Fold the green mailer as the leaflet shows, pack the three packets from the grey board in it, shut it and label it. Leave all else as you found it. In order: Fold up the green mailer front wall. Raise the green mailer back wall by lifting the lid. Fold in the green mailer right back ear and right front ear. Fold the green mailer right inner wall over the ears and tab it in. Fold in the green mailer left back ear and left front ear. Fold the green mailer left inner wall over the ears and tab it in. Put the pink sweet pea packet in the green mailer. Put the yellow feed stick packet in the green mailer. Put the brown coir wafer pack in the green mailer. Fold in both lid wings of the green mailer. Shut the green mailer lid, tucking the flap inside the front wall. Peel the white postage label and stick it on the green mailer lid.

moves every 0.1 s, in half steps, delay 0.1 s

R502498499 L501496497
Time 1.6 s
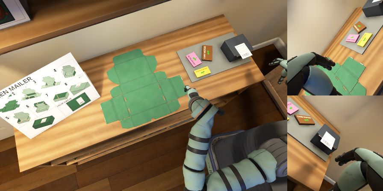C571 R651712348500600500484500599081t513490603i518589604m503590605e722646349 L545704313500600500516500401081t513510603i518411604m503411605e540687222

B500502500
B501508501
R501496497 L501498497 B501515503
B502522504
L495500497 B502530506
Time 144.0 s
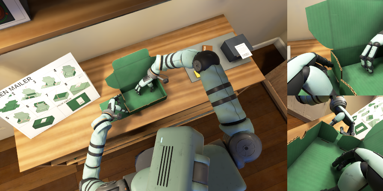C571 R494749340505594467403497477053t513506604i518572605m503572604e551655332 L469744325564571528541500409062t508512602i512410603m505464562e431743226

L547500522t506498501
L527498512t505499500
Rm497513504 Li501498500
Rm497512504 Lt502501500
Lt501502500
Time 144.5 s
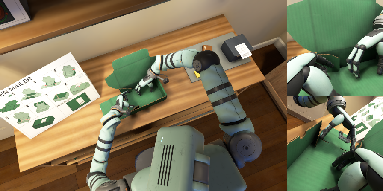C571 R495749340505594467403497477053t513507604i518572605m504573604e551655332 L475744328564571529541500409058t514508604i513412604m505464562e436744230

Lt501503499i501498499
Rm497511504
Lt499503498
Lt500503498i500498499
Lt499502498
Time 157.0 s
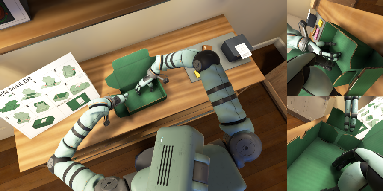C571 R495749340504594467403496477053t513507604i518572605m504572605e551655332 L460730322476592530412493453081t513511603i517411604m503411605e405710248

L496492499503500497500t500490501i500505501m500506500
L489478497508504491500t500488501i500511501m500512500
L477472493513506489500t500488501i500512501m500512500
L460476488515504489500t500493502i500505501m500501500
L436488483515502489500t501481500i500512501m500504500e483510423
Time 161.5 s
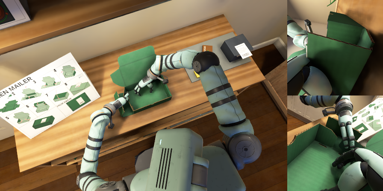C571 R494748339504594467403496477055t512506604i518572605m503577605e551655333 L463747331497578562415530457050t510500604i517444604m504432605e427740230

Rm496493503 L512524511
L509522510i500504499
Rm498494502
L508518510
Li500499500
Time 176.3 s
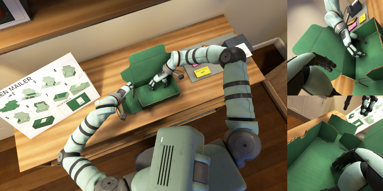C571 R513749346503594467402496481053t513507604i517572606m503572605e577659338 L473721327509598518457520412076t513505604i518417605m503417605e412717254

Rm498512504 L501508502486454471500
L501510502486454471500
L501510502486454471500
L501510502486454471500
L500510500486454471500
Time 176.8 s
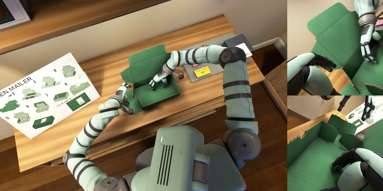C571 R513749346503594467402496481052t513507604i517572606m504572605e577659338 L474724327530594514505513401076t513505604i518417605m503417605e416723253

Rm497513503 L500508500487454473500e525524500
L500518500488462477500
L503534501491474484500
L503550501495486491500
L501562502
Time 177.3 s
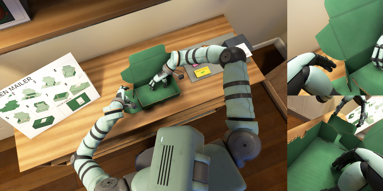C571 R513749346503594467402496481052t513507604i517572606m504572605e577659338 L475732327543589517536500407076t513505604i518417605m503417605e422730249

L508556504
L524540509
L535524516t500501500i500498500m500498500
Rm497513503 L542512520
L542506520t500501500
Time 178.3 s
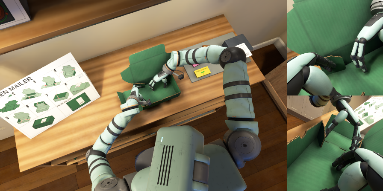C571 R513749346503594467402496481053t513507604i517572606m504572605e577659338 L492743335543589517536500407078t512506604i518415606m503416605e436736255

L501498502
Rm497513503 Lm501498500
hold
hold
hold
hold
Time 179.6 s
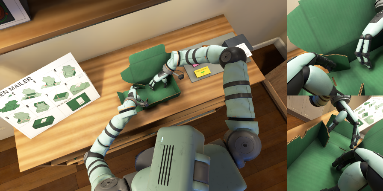C571 R513749346503594467402496481053t513507604i517572606m504572605e577659338 L485743332543589517536501407080t513507605i518416606m504413605e431736250

L473464488
L485438492t499495500i500503500e482476523
L489422493t499496500i500503500m500505500
L487422494501502502500t499496500m500505500
L488436495502508506500i500503500
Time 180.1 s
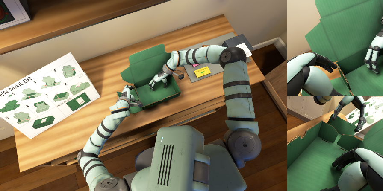C571 R513749346503594467402496481053t513507604i517572606m504572605e577659338 L480727329542589517535501406067t513500605i518421606m503421605e426730255

L491456497504520513500t500498500i500502499
L491476499509534520500t500501500i500500499m500500499
L491490499512542525500t501487500i500506500m500505499
L491494499513546527500t500499500i500501500m500501500
L491494499514548529500t500491500i500507500m500503500
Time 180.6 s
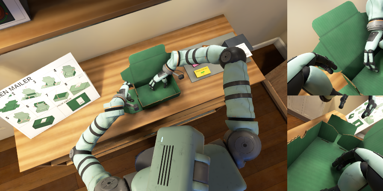C571 R513749346503594467402496481053t513507604i517572606m504572605e577659338 L478721328526596514497515401056t513493605i518425605m504425605e419723257

Rm497512503 L491494499514548529500t500505500i500498500m500498501
L491494499514546529500e485486499
L491494499514546529500e487488498
L491494499514548529500e485484499
L491494499514548529500e485482501
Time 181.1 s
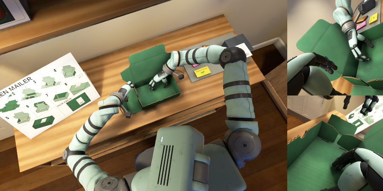C571 R513749346503594467402496481053t513507604i517572606m504572605e577659338 L475719328507598519453520414061t513497605i518424606m504424606e414718256

L491494497514546529500e487484500
L491494497514546529500
L491496497514546529500
L491496497514546529500
L491496497511542526500
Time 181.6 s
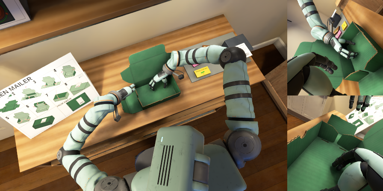C571 R513749346503594467402496481053t513507604i517572606m504572605e577659338 L472718327490594533417510446061t513497605i518424606m504424606e411713257

L493496498508532518500
L496498499506520511500
Le503504503
Rm496512504
hold
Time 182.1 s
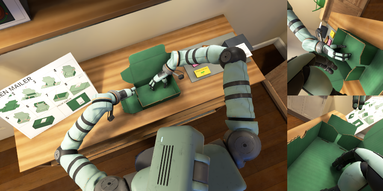C571 R513749346503594467402496481053t513507604i517572606m503572605e577659338 L471718327487591539408504461061t513497605i518424606m504424606e410712257

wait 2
Rm497512503
L496500501
Rm497513503
L496500501
L498500501
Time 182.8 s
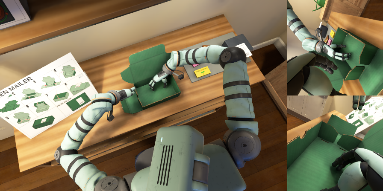C571 R513748346503594467402496481052t513507604i517572606m503572605e577659338 L471718327487591539408504461061t513497605i518424606m504424606e410712257

hold
L498500501
L484502497
Rm497514503 L465506490502500499500
L438516482506500498500
L410524477510500499500e477524411
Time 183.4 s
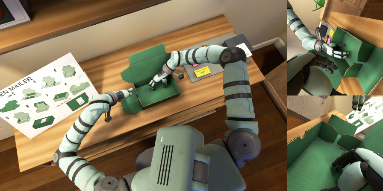C571 R513748346503594467402496481052t513507604i517572606m503572605e577659338 L465719325488591540408505461061t513497605i518424606m504424606e406713248

L402534477514498498500e489538396
Rm497514502 L408546482520498496500e505546399
L432556493522498495500e523554417
L461564504520496496500e540558443
L491564511515496495500e550558465
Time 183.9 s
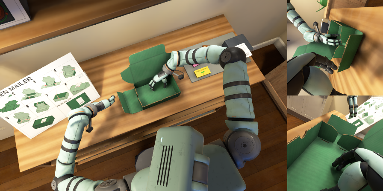C571 R513749346503594467402497481053t513507604i517572606m503572605e577659338 L443731321491583554409515462061t513497605i518424606m503424606e410726224

Rm498514503 L516560516511498496500e551552483
L538542521508498498500e546540504
L554522523e538530519
L555504520503500495500e531524524
L550492519505500488500
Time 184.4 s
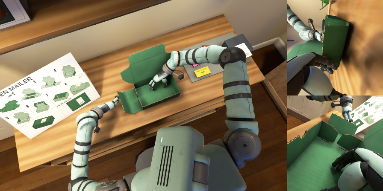C571 R513749346503594467402497481053t513507604i517572606m504572605e577659338 L451743326492579561410521461061t513497605i518424606m503424606e422737226

L544486517510500478500
L541482516513500468500
L543482515514500466500
Rm497513503 L544486517514500466500
L537494515512502473500e545522502
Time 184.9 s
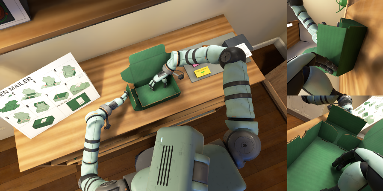C571 R513749346503594467402497482053t513507604i517572606m504572605e577659338 L464738331512571569419547465060t513497605i517426606m503424606e432743227

L526496510508502480500i501497500
L515496506503500491500
Li501496499
Rm497513504
L498500501500500500500
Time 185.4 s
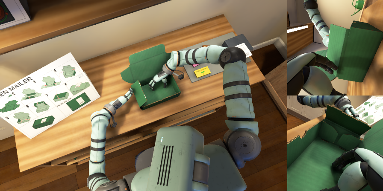C571 R513749346503594467402497481053t513507604i517572606m504572605e577659338 L470737333520566573425558468061t513497605i518424605m503424606e436745227

Rm497512504
hold
L503500503
L515498508499500498500
L530496514i500504501m500503500
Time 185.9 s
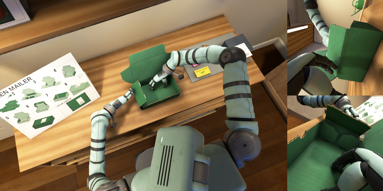C571 R513749346503594467402496481052t513507604i517572606m504572605e577659338 L470737333520565573425559468062t513497605i518422605m503424606e437745228

Rm496513503 L540494519t500498500i500507501m500505500
L542494520499500503500t500498499
L540498519496500508500m500504500e528506527
L537500515495500512500t500497500i501504500m500505500
L534506514494500519500t500495500i501499500
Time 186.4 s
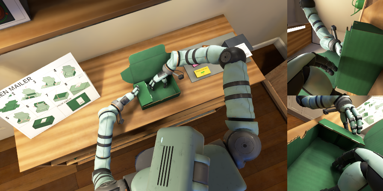C571 R513749346503594467402496481052t513507604i517572606m503572605e577659338 L482736338518568571423555467053t513495604i517429606m504430606e443746235

Rm497513503 L529510512490500522500t500495500
L515518508489500525500t500496500i500498500
L503524503489500525500t500497500i500504500m500502499
Rm497513503 L496522499492500520500t500496500i500507500m500502499
L491518499494500513500t500495500i500508500m500503500
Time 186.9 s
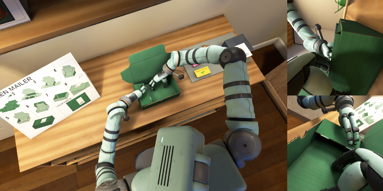C571 R513749346503594467402496481053t513507604i517572606m503572605e577659338 L485741339503576565414536463046t513490605i517428605m504433605e444745241

Lt500495500m500503500
L497504499499500503500t500501500i500501500m500498500
Lm500497500
L498500501t500496500m500505500
Lt500490500i501500500m500511500
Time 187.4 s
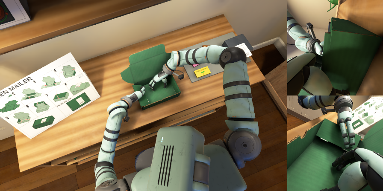C571 R513749346503594467402496481053t513507604i517572606m503572605e577659338 L484743339500577564413531462043t513487605i517432605m504433605e444745241

Lt500492499i500505500m500502500
Rm498513503 Lt501483496i500514498m500503498
Lt503473491i500520496m500507497
Lt503473490
Rm497513503 L501498502t503473489i500513496m500506498
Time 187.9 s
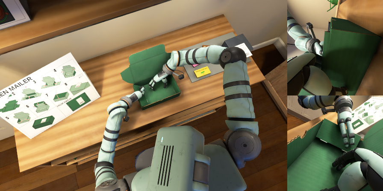C571 R513749346503594467402496481053t513507604i517572606m504572605e577659338 L484743339500577564413531462022t513477603i518443604m504441604e443745241

Lt503475489
L503498503t503470486i499518494m500509498
L503500503i499518494m500510498
Rm497514503 L501500504t504470486i499518494
L502502506t504473488i499515495
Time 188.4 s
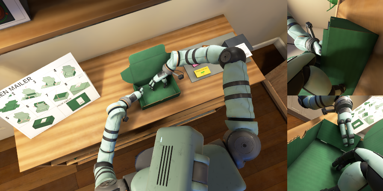C571 R513749346503594467402497481052t513507604i517572606m503572605e577659338 L483744339499577564413531462015t512473603i518446604m503445604e443745241

L502502506t504476490i499512496m500507498
Rm497514503 L501504508t503480493i499509497m500505498
L501508508t503484495i499507498m500504499
L501512508t502487496i500505499m501503499
Rm498514503 L501514508t503489497i500504499
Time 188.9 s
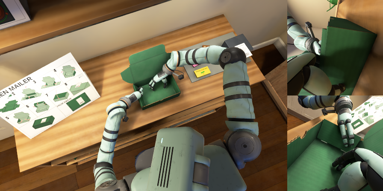C571 R513748346503594467402497482053t513507604i517572606m503572605e577659338 L483744339500577564413531463015t512473603i517445604m503445604e443745241

L501516508t503491498
L501520508t504489497i500505499m500504499e511506496
Rm498510503 L502522508t505487496i499506498
L502524506t505485495i499507498m500505498
Rm497508503 L502528506t504486496i500508498m500504499
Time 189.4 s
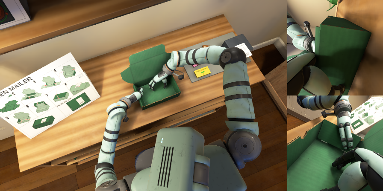C571 R513749346503594467402496481054t513507604i517572606m504576605e577659338 L483747339500577564413531462015t510473603i517446604m504444604e444746240

L502528506t505485495i500508498
Rm498507503
Rm498506503 Lt506486496
Rm498505503 Lt506488497i500503499m500501500
Lt506491498i500501499
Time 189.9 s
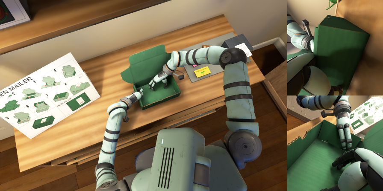C571 R513749346503594467402496482054t513507604i517572606m503576605e577659338 L483747339499578562413530460012t507472602i517449603m504447603e444746240

Rm498504503 Lt506492498i501500500m500499500
Rm498503503 Lt506494499i500499500
Lt506494499i500499500
Rm498502503 Lt506492498
Rm498501503 L498522507t506489497i500502499m500501500
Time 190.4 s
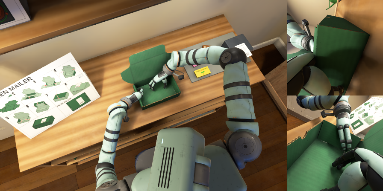C571 R513749346502594467402496482054t513507604i517572606m503576605e577659338 L483748339499579562413530461015t508474603i517448603m504446604e444746240

Lt506487497i500504499
Rm498500503 L498516507t507480493i500508498m500504499
Rm498499503 L496510506t507476491i500510497m500505499
L495502504t507475490i500510496m500506498
Rm498498503 L495496504t506478492i500507498m500504499
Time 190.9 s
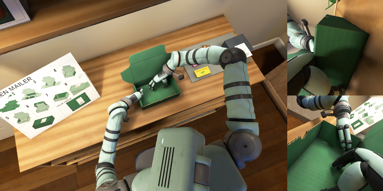C571 R513749346502594466402496481054t513507604i517572606m504575605e577659338 L483748339498579562413529460009t509472603i518453602m504449603e444746240

Rm498498503 L497494503t506472487i499508497m500505498
Rm497498503 Lt505473486i499509496
Rm497498503 Lt505471485i499514494m500509497
hold
Rm497498503 Lt504470484i498515493m501510496
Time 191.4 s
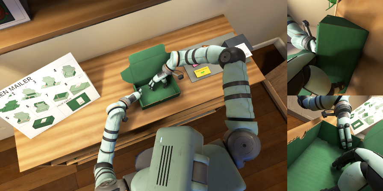C571 R513749346503594466402496481053t513507604i517572606m504574605e577659338 L482747339499578563413530462004t511469603i520454603m503450603e443745240

Li496513494
Rm497497503
hold
Rm497497503 Li500515492
L501500504
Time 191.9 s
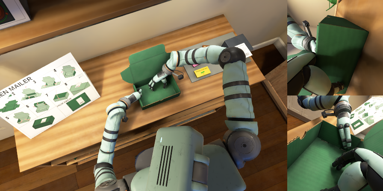C571 R513749346503594466402496481053t513507604i517572606m504573605e577659338 L482747339500578563413530462004t511469603i515454603m505451604e443745240

L501502504
Rm497496503 L501508504t503470484i497513493
L503512501
L503516503
L501520504
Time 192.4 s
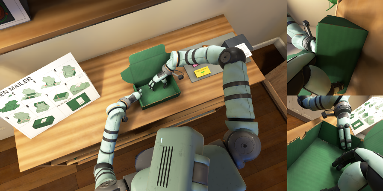C571 R513748346503594466402496481053t513507604i517572606m503573605e576659338 L482747339500577563413531462004t510469603i519454603m505451604e443745239

Rm497496502 L501520504t507470484i498514493m499509496
L502522506
Rm498495502
Li494512494
hold
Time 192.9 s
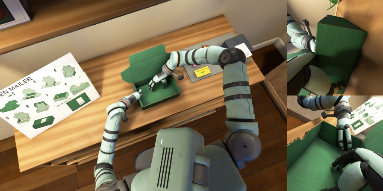C571 R513749345503594467402496481053t513507604i517572606m503573605e576659338 L482748339500578562413531461003t509468603i523455603m503451604e443745240

hold
Li499515492
hold
Rm499494503
L502522506
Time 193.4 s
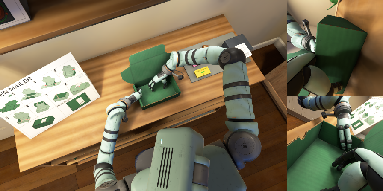C571 R513749345503594467402496481053t513507604i517572606m503573605e576659338 L482748339500579562413531461003t508468602i520454603m503450604e443745240

L502524506
Li496513493
hold
hold
hold
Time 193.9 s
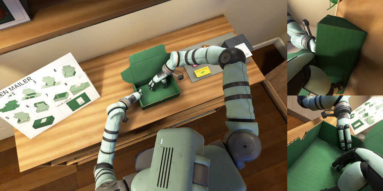C571 R513749345503594467402496481053t513507604i517572606m503573605e576659338 L482748338500579562414531461003t508468602i517454603m503450604e443745240

Rm499493503 L497522505t505483493i500508496m500505498
L495520504t501498500i501501500m500501500
Lt500501500i501500500m500499500
Lt500502500i500499500m500499500
Lt500502500i500498500m500498500
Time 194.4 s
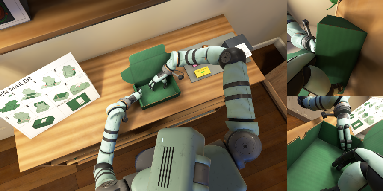C571 R513748346503594467402496481053t513507604i517572606m503574605e576659338 L482748338500579562413531461007t508470603i518452604m503449604e443745240

Lt500502500i500498500m500498500
Rm499491502 Lt501503500i500497500m500498500
Li500498500m500499500
Lt501503500
Lt502505501i500495501m500497500
R507526496506498492500m499490502 L495512504t503509501i500491501m500493500
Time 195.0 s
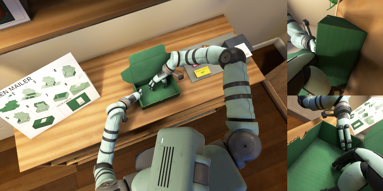C571 R513749346503594466402496481053t513507604i517572606m504574605e576659338 L482748339500579561413531461015t509475603i518448604m503446605e443745240

R508526493516500493500 L495502504t503508501i500491501
R508526493525500494500 L497494503t503506501m500495501e504502494
R508526493530500496500m498490502 L499488503
R511526494533500498500 L501488502
R511524496533500498500
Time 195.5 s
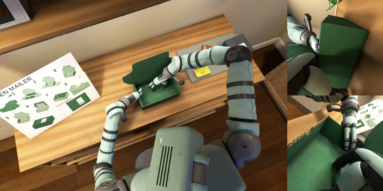C571 R513749345499600491402497481054t513506604i517572606m504572606e581654337 L481746339500577563413531462031t512483604i518439605m503439605e443745240

R512524498531500498500m497491501
R510524499530500501500 L503498503
R508524498526500502500 L503486497496496501500
R508520498521500501500i500499500m499499501 L507468489492492501500
R506510500515500499500m501504500 L510450484485488501500
